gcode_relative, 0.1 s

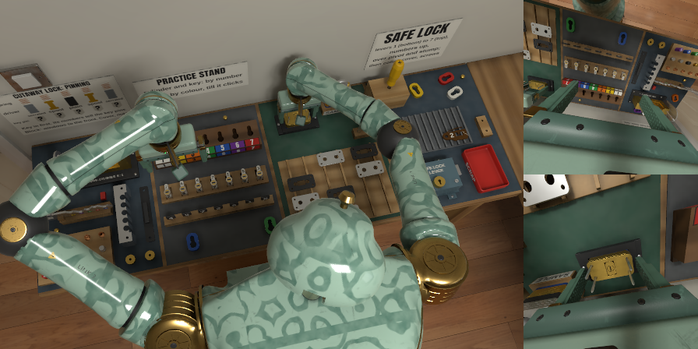R 605 -134 39, 0 -1 -100, 0 100 -1, 84. L 418 202 301, 0 -1 -100, 0 100 -1, 110. Base. Camera -12 98 1258, 35 -7 -93, -21 -98 0

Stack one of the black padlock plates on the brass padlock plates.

T1 G91 G1 X-2.5 Y0.2 Z5.9 A0.0 B0.0 C0.0 S90.3
